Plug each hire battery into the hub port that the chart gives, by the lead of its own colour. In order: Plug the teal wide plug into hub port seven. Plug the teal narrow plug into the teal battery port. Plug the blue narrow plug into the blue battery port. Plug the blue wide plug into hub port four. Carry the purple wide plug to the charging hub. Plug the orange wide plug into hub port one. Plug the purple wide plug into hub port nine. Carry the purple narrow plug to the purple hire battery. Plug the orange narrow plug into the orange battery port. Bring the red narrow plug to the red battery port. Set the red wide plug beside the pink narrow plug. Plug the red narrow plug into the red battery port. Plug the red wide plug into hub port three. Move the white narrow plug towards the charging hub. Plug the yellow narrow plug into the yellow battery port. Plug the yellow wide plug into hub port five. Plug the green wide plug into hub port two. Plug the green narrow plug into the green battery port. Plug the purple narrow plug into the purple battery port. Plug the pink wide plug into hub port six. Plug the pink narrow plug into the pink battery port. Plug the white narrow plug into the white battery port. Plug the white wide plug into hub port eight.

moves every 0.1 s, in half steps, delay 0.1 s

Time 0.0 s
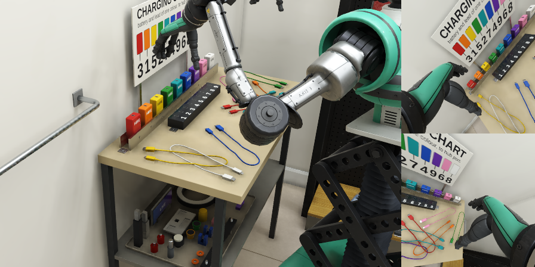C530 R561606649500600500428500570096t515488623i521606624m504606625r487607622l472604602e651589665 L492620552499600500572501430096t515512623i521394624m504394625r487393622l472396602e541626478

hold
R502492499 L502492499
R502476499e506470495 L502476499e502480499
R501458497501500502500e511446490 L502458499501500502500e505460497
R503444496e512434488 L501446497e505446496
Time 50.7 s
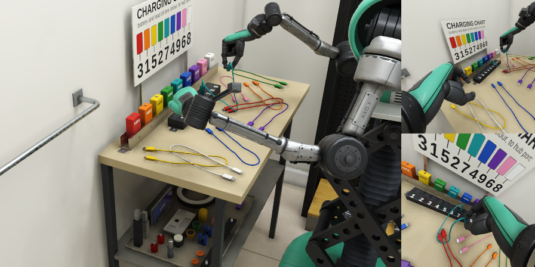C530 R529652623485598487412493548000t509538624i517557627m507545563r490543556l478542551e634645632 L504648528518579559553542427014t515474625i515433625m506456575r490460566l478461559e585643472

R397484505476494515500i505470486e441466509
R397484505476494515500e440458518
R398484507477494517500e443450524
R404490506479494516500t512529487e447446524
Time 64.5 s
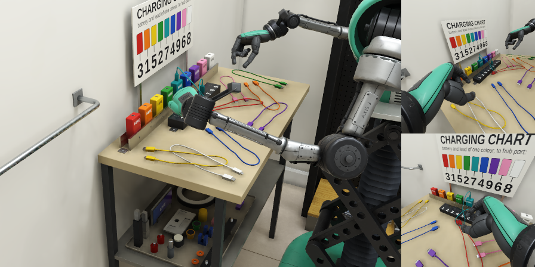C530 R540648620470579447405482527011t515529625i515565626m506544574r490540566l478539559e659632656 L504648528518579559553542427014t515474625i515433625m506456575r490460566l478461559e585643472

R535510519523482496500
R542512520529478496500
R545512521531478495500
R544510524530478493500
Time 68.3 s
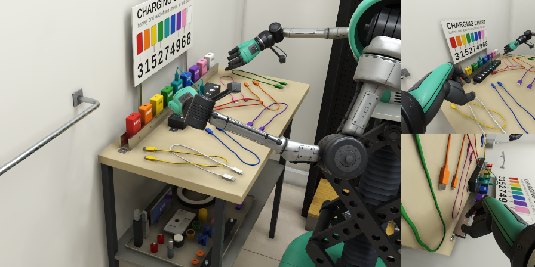C530 R537678687428562532459501409010t515529625i515564626m506544574r490541566l478539559e652628659 L504648528518579559553542427014t515474625i515433625m506456575r490460566l478461559e585643472

R501524502
R503530501
R502528499
R502522499
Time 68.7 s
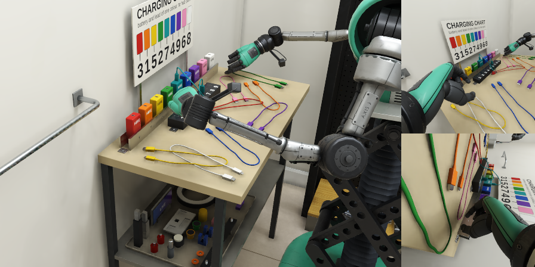C530 R537683687428562532459501409010t515529625i515564626m506544574r490541566l478539559e650630657 L504648528518579559553542427014t515474625i515433625m506456575r490460566l478461559e585643472

R500514500
R499512498
R499510498
R500510500
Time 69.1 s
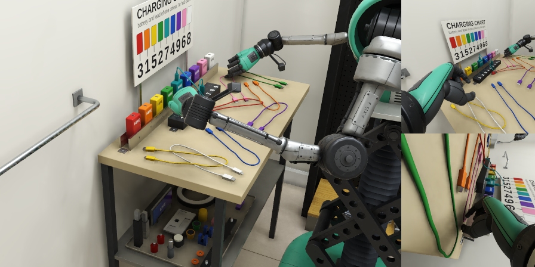C530 R537686687428562532459500409010t515529625i515564626m506544574r490541566l478539559e649631656 L504648528518579559553542427014t515474625i515433625m506456575r490460566l478461559e585643472

Rt501501500i500501500
hold
Rt501501499
hold
Rt501505500i500498500
Ri501495500
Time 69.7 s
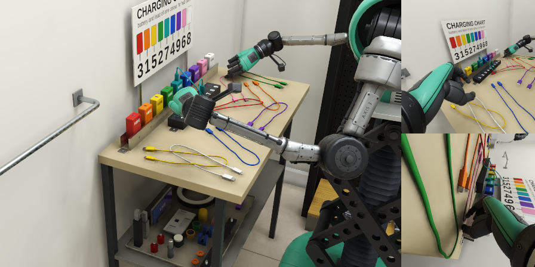C530 R537687687428561532459500409010t514529624i515564625m506544574r490541566l478539559e649632656 L504648528518579559553542427014t515474625i515433625m506456575r490460566l478461559e585643472

hold
Rt501505500i501494500
Rt501505500i501493500
Rt500505500i501493500
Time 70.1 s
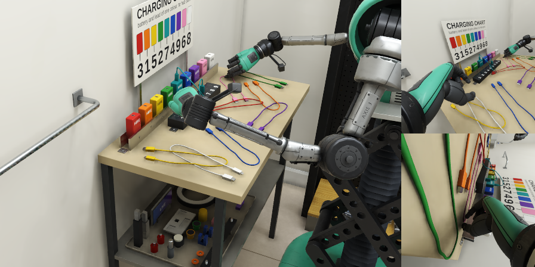C530 R537686687428561532459500409004t515534625i515561626m506544574r490541566l478539559e648632656 L504648527518579559553542427014t515474625i515433625m506456575r490460566l478461559e585643472

Rt500505500i501491499
Rt500505500i501490498
R502508504t500506500i502489498
R503500503t500507499i502489497
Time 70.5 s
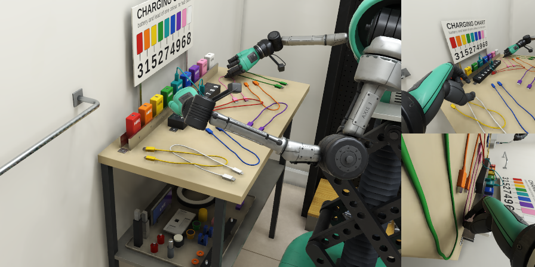C530 R537686686428561532459500409000t515539625i516558627m506544574r490541566l478539559e648632656 L504648527518579559553542427014t515474625i515433625m506456575r490460566l478461559e585643472

R503490503
R503482501
R500476500t501512496i501490496m500500498r500500498l501500499
R500474500t502518494i502485494m500500497r500500497l501500497e510486513
